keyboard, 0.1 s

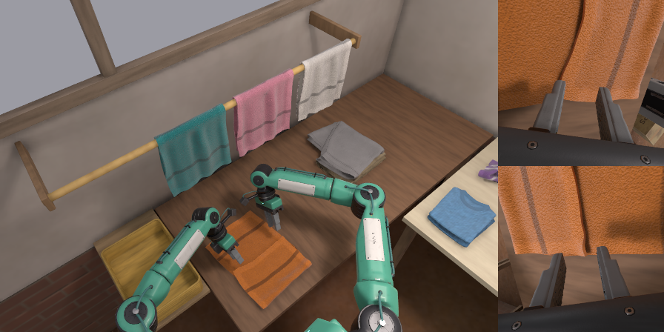R 48 1182 709, 20 86 -48, -57 50 66, 33. L -92 1183 579, 45 85 -27, 57 -51 -65, 33. Base. Camera 1258, -3 76 65, 100 4 0

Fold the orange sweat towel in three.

R> a4 r7 w3 i3 j2 z6 L> a4 r8 w4 i2 j2 z6
